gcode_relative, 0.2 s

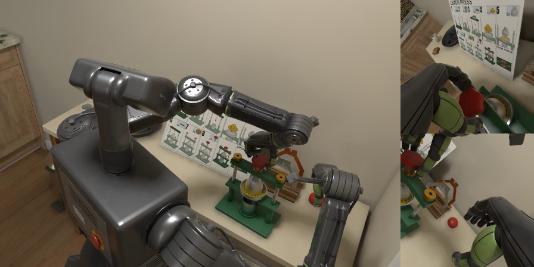R 498 -250 275, 21 5 -98, 80 56 20, 62, tips 15 8 124, 21 85 125, 4 85 125, -13 86 122, -28 88 109. L 486 -56 264, 0 0 -100, -8 -100 0, 61, tips 15 -9 124, 24 -85 125, 6 -85 125, -10 -40 66, -22 -39 60. Base. Camera -222 -473 977, 56 55 -62, 73 -68 7

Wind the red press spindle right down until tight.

T1 G91 G1 X0.0 Y0.0 Z0.0 A0.0 B0.0 C0.0 S61.9
T2 G91 G1 X0.0 Y0.0 Z0.0 A0.0 B0.0 C0.0 S55.6
T2 M100 (thumb) 0.0 -6.0 0.0
T2 M100 (index) -0.6 6.3 0.0
T2 M100 (middle) 0.0 6.7 0.0
